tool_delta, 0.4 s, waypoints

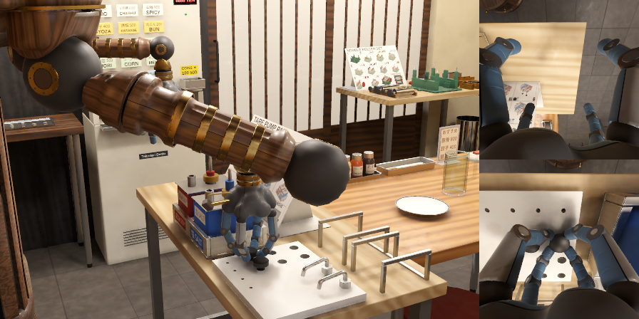R 14 615 1247, 0 100 0, 35 0 94, 33, tips 0 -26 179, 27 0 179, 1 27 179, -26 0 179. L -255 445 1819, 1 100 -1, -93 1 36, 176, tips 0 98 179, 97 0 179, 0 -98 179, -98 0 179. Base. Camera 639, -1 29 96, 100 2 0

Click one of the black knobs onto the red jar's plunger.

R500500497500500500485t500519489i473500484m499471483r528500483 L500500500500500500501t500500500i500500500m501499500r500501500 B500500500
